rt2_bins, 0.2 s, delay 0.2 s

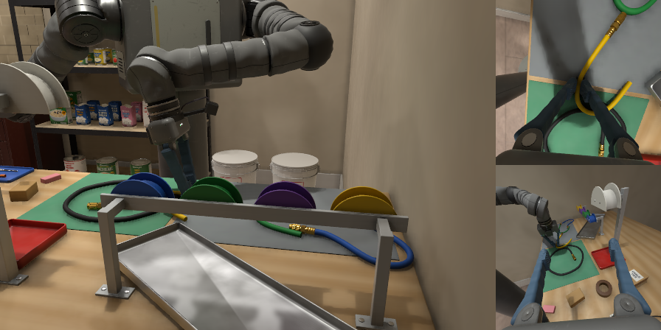R 259 -440 1060, 73 64 -22, 66 -75 1, 124. L 390 -101 868, 14 20 -97, 81 -58 0, 8. Camera 1157 -329 1191, -86 40 -32, 43 90 0

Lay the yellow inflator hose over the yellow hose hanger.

0 128 128 128 128 128 128 0 147 132 150 119 126 149 255
